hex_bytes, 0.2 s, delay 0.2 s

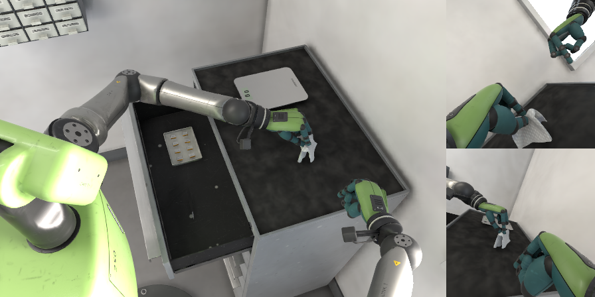R 303 790 428, -25 83 50, 15 -47 87, 0, tips 21 43 80, 18 45 123, 6 43 74, -10 40 66, -22 38 60. L 238 807 604, 61 79 -6, -79 61 8, 0, tips 14 -38 125, 16 -52 126, 6 -45 63, -10 -42 57, -21 -41 51. Camera 1049, 0 81 58, 100 0 0

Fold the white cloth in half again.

800800800800800800FFF8008008008008008008008008008008008008008008008018B0815800800800FFF800800800800800800800800800800800800800800800
